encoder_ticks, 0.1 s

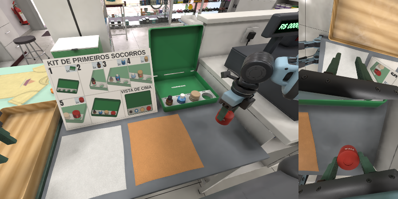R joints 138 76 -116 117 92 -83 26, 424 -397 901, -1 0 -100, 23 -97 0, 53. L joints 146 62 -112 121 -77 87 -34, 428 298 980, 0 0 -100, 100 1 0, 40. Torso joints 395. Base. Head -15 45. Camera 197 -21 1301, 68 -18 -71, -26 -97 0
3616,2909,731,3376,3092,1107,2347,53,3706,2758,777,3420,1168,3034,1661,40,395,0,0,2048,1877,2561

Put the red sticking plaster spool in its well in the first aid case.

3611,2841,720,3251,3118,1131,2282,47,3707,2758,778,3420,1169,3035,1661,40,394,0,0,2048,1876,2560
